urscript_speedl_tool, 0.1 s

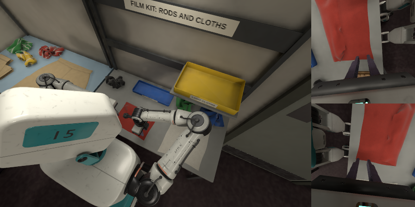R -89 900 297, 1 100 -1, 44 1 90, 30. L -292 910 409, 4 100 7, -44 9 -89, 30. Base. Camera 973, -1 87 49, 100 1 0

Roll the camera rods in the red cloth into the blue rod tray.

speedl(in_tool([0.042, -0.015, 0.117, 0.00, 0.00, 0.00]), a=5) # right
rq_move(195) # right
speedl(in_tool([-0.001, 0.029, 0.086, -0.13, -0.02, -0.01]), a=5) # left
rq_move(195) # left
set_base([0.000, 0.000, 0.00])
